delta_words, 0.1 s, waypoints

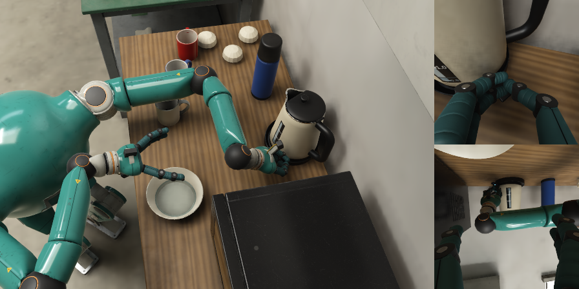R -98 949 536, 90 28 33, -35 1 94, 126, tips 0 -75 146, 12 74 147, -12 74 146. L 246 1091 591, 69 67 29, 39 0 -92, 0, tips 0 4 144, 12 -6 146, -12 -4 146. Camera 1145, 3 86 51, 100 -3 0

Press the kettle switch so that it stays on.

R right 0 tipright 1t500500500i500500500m500500500 L down 3 tipaway 0t500499499i500502500m500501500
